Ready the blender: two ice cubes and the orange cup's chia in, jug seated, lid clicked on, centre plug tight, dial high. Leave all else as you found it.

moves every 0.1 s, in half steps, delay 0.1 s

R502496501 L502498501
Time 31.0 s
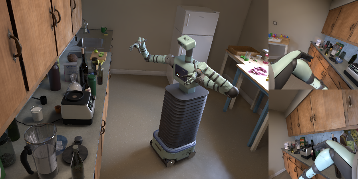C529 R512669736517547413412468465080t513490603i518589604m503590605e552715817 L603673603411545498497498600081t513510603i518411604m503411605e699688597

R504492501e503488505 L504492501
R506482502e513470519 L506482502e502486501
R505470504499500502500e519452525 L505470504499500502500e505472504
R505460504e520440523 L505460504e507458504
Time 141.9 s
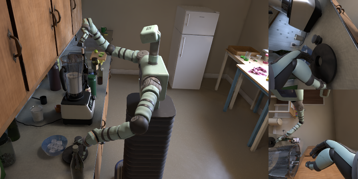C529 R411613604455565438552462423020t512523605i518556605m503556605e457647671 L431742475473593474568500427070t513502605i518420605m504419605e515660449

hold
hold
hold
hold
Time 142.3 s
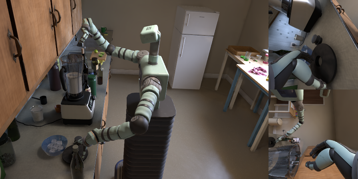C529 R411613604455565438552462423020t512523605i518556605m503556605e457647671 L431742475473593474568500427070t513502605i518420605m504419605e515660449

hold
hold
hold
hold
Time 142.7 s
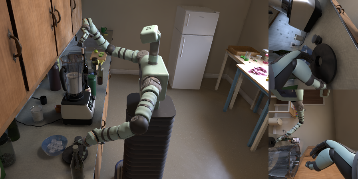C529 R411613604455565438552462423020t512523605i518556605m503556605e457647671 L431742475473593474568500427070t513502605i518420605m504419605e515660449

hold
hold
hold
hold
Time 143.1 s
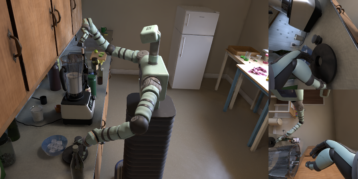C529 R411613604455565438552462423020t512523605i518556605m503556605e457647671 L431742475473593474568500427070t513502605i518420605m504419605e515660449

hold
hold
hold
hold
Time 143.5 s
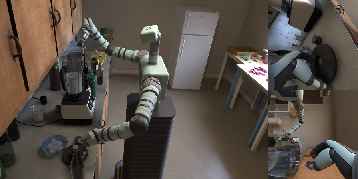C529 R411613604455565438552462423020t512523605i518556605m503556605e457647671 L431742475473593474568500427070t513502605i518420605m504419605e515660449

hold
hold
hold
hold
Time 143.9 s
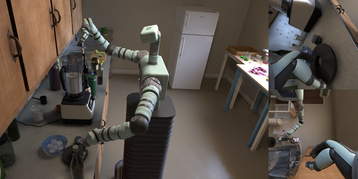C529 R411613604455565438552462423020t512523605i518556605m503556605e457647671 L431742475473593474568500427070t513502605i518420605m504419605e515660449

hold
hold
hold
hold
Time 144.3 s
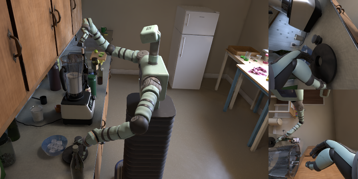C529 R411613604455565438552462423020t512523605i518556605m503556605e457647671 L431742475473593474568500427070t513502605i518420605m504419605e515660449

hold
hold
hold
hold
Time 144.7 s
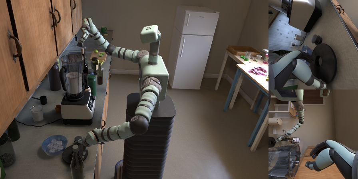C529 R411613604455565438552462423020t512523605i518556605m503556605e457647671 L431742475473593474568500427070t513502605i518420605m504419605e515660449

hold
hold
hold
hold
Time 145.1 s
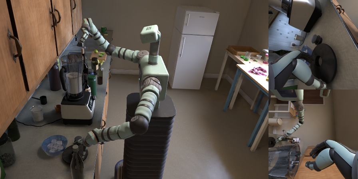C529 R411613604455565438552462423020t512523605i518556605m503556605e457647671 L431742475473593474568500427070t513502605i518420605m504419605e515660449

hold
hold
hold
hold
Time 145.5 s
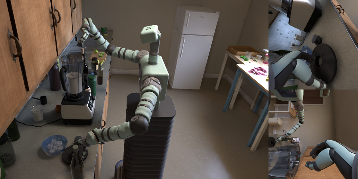C529 R411613604455565438552462423020t512523605i518556605m503556605e457647671 L431742475473593474568500427070t513502605i518420605m504419605e515660449

hold
hold
hold
hold
